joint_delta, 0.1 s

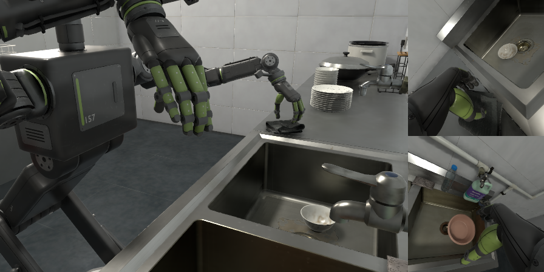R joints 124 46 -89 109 -97 104 -97, 460 -207 1109, 0 0 -100, 91 -42 0, 96, tips 15 -12 123, 21 106 124, 4 106 125, -13 107 122, -28 104 102. L joints 20 72 4 68 84 -77 -38, 436 613 866, -4 2 -100, -96 26 5, 52, tips 15 -13 124, 21 -80 126, 4 -81 125, -12 -81 121, -28 -81 110. Torso joints 327. Camera 702 -600 1248, -43 83 -35, 89 45 -1

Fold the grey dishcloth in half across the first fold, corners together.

L573487450457500462425483t500491500i500507500m500509500r500508500l500507500
